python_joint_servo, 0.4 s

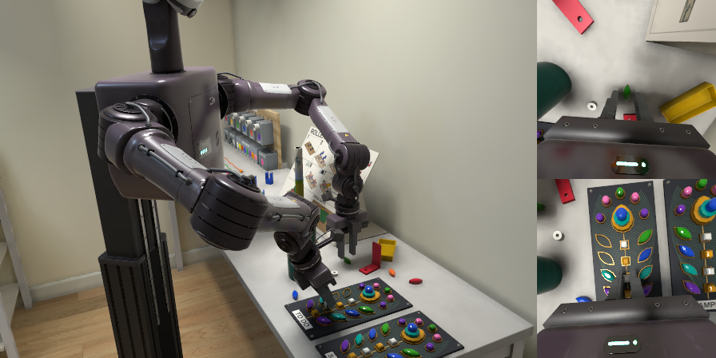R joints 76 34 -112 112 -43 -35 117, 416 -36 839, 32 24 -92, 60 -80 0, 12. L joints 82 45 -111 100 -65 -10 96, 437 208 833, 0 0 -100, 74 67 0, 29. Torso joints 779. Base. Camera 539 -921 1460, -26 91 -33, 97 26 -5
right.servo_j([1.329, 0.601, -1.952, 1.956, -0.758, -0.608, 2.047])
right.gripper.move(0.012)
left.servo_j([1.431, 0.783, -1.934, 1.742, -1.132, -0.177, 1.679])
left.gripper.move(0.029)
torso.move(0.779)
base.move(0.000, 0.000, 0.000)

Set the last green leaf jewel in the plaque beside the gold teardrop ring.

right.servo_j([1.297, 0.589, -1.968, 1.916, -0.708, -0.614, 2.003])
right.gripper.move(0.000)
left.servo_j([1.399, 0.773, -1.944, 1.712, -1.091, -0.195, 1.643])
left.gripper.move(0.000)
